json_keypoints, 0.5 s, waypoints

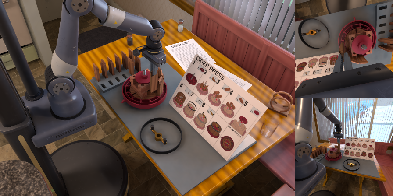R 471 -71 993, -1 0 -100, -21 98 0, 7. Base. Camera -15 -916 1862, 32 60 -73, 88 -48 0
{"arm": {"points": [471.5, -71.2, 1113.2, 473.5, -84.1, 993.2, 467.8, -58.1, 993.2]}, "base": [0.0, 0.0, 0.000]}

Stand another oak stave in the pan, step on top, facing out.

{"arm": {"points": [475.9, -74.5, 1061.5, 476.0, -84.5, 941.5, 474.1, -64.6, 941.5]}, "base": [-0.2, 0.0, 0.000]}
